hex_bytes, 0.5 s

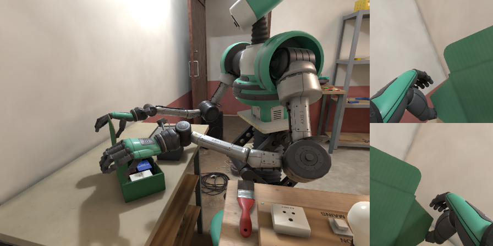R -357 291 805, -55 71 -44, -74 -66 -14, 61, tips 7 10 124, 21 86 125, 4 85 125, -13 87 122, -27 85 110. L -218 289 509, -69 71 -14, 56 65 51, 60, tips 7 -10 123, 21 -85 125, 3 -85 125, -12 -86 121, -28 -88 109. Base. Camera 456, -2 31 95, 100 6 0

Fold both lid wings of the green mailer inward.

98B69775283592E74E5AD80F7FE8038007F48008007F28008007F28008097B880C97C9777637B29358BA5C48477FD7F980080E80080C80F80080080C7FF80080C800800800800
